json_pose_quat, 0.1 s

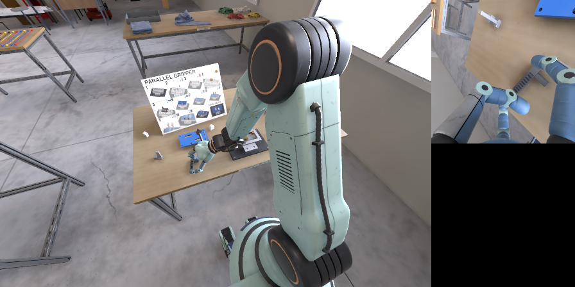R 394 202 69, 22 73 -64, -17 -62 -77, 77, tips 0 28 102, 49 28 147, -48 28 147. Base. Camera 41 186 658, 55 -19 -81, -32 -95 0
{"arm": {"position": [0.394, 0.202, 0.069], "rotation": [0.418, -0.898, 0.124, -0.065], "gripper": 0.077, "thumb": [0.000, 0.028, 0.102], "index": [0.049, 0.028, 0.147], "middle": [-0.048, 0.028, 0.147]}, "base": [0.000, 0.000, 0.000]}

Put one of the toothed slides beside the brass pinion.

{"arm": {"position": [0.395, 0.202, 0.064], "rotation": [0.418, -0.896, 0.134, -0.065], "index": [0.049, 0.028, 0.146], "middle": [-0.049, 0.028, 0.146]}}
